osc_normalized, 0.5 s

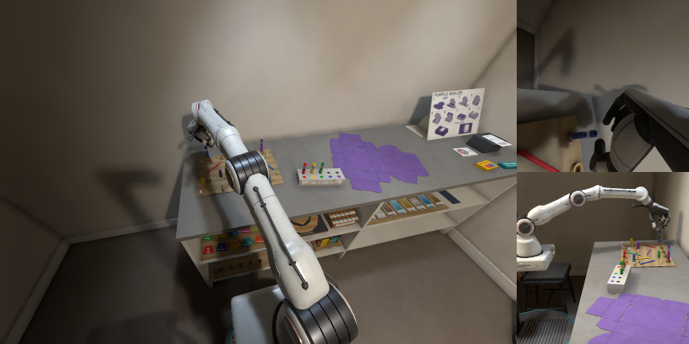R 924 215 919, 22 -27 -94, 77 64 -1, 20, tips 24 38 155, 24 96 157, 9 62 105, -14 58 94, -30 55 85. Base. Camera 23 138 1519, 70 -17 -69, -24 -97 0

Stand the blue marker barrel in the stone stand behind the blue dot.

[-0.015, 0.005, -0.121, 0.000, 0.000, 0.000, 0.82, 0.000, 0.031, 0.000, 0.007, -0.030, 0.001, 0.000, 0.000, 0.000, 0.000, 0.000, 0.000, 0.000, 0.000, 0.000, 0.000, 0.000, 0.000]
